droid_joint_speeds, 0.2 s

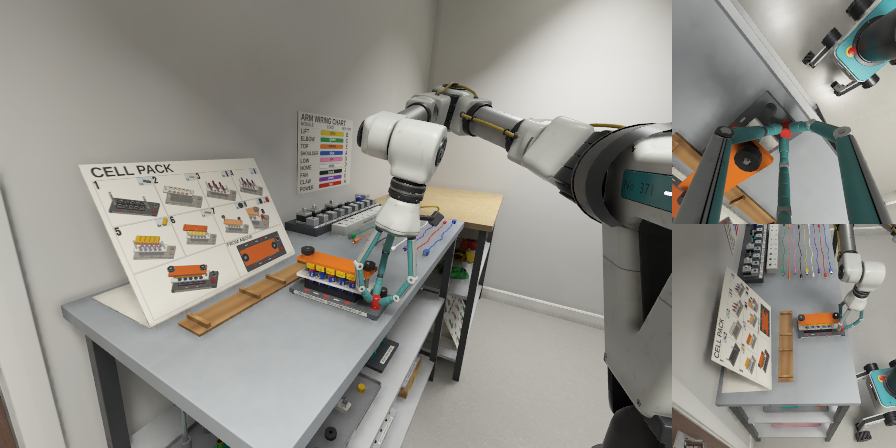R joints 125 46 -114 133 -88 75 161, 388 -128 36, 17 -3 -99, -21 98 -6, 11, tips 0 -9 198, 12 7 198, -10 6 198. Torso joints 260. Base. Camera 278 393 325, 35 -90 -27, -93 -37 5

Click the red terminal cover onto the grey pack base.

[-0.06, 0.00, -0.03, -0.01, -0.08, -0.03, 0.01, 0.83, 0.000, 0.000, 0.000, 0.000, 0.000, 0.000, 0.000, 0.000, 0.000, -0.001, 0.000, 0.000, 0.00]
